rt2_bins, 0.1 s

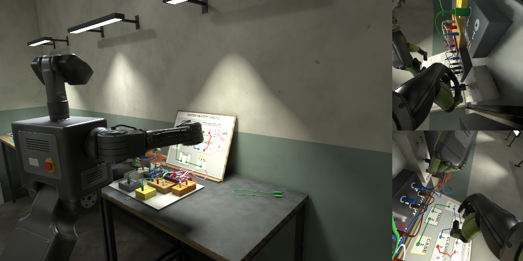R 549 -13 183, 83 -35 -43, 43 90 11, 12, tips 17 28 106, 17 66 108, 6 43 74, -10 40 67, -21 39 59. L 526 118 72, 78 -8 -61, 1 99 -12, 1, tips 16 -34 107, 19 -56 108, 7 -45 63, -10 -43 56, -22 -42 51. Base. Camera -542 -820 564, 86 46 -21, 46 -89 -4

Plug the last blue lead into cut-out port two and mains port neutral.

0 128 128 128 128 128 128 222 128 128 128 128 128 128 128 128 128 128 128 128 128 128 128 128 128 127 128 128 128 254 128 128 128 128 128 128 128 128 128 128 128 128 128 128 128 128 128 128
